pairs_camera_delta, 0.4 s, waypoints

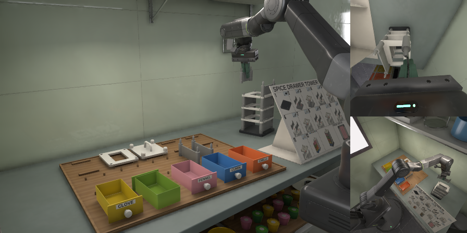R 335 -194 1316, 19 88 44, -79 -13 60, 3. Base. Camera 410, -3 -97 -24

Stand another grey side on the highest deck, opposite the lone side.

position x=+29 y=+19 z=+38 rotation rx=+0.3 ry=+4.9 rz=+0.7 grip=-3
